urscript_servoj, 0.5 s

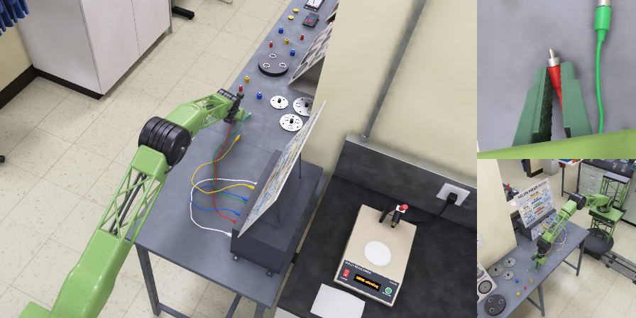R joints 2 59 63 7 29 -13, 1210 -35 6, 49 4 -87, 8 -100 0, 11. Torso joints 575. Base. Camera -78 -550 1509, 58 21 -79, 41 -91 5
servoj([0.0434, 1.0316, 1.0920, 0.1277, 0.5083, -0.2223])
rq_move(227)
set_torso([0.575])
set_base([0.000, 0.000, 0.0000])

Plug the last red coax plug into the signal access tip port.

servoj([0.0363, 0.9044, 1.2561, -0.2814, 0.4900, 0.4691])
rq_move(254)
set_base([0.000, 0.000, 0.0004])
